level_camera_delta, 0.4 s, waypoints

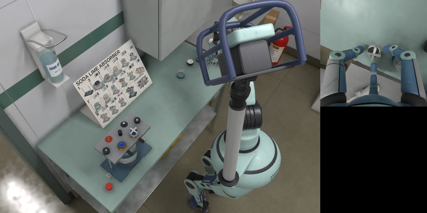R 347 1249 1294, 0 100 0, -81 0 58, 52, tips 0 -34 147, 29 17 147, -30 17 147. Base. Camera 1283, 0 80 60, 100 0 0

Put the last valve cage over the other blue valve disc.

R500518500500500500499t500500500i500500500m500500500 B500500500
